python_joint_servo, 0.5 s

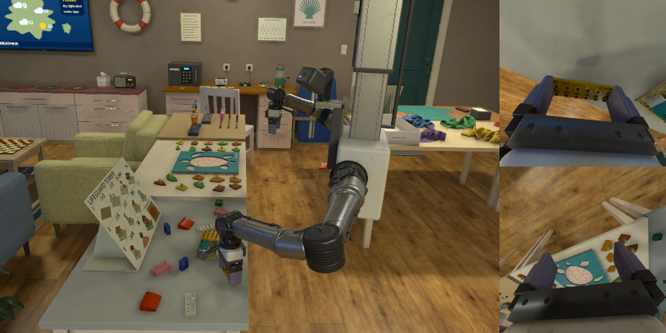R joints 107 74 -82 110 -76 111 -141, 420 -420 292, 0 0 -100, 0 100 0, 94. L joints 54 87 -65 117 83 -81 -113, 379 471 52, 0 0 -100, 59 -81 0, 89. Torso joints 278. Base. Camera 65 1511 832, 22 -91 -36, -97 -25 2
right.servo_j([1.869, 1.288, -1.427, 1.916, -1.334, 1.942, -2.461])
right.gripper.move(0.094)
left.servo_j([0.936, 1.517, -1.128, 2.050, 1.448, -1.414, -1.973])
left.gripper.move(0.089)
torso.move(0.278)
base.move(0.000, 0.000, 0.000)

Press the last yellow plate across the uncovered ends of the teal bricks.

left.servo_j([1.108, 1.224, -1.146, 1.999, 1.423, -1.620, -1.132])
left.gripper.move(0.079)
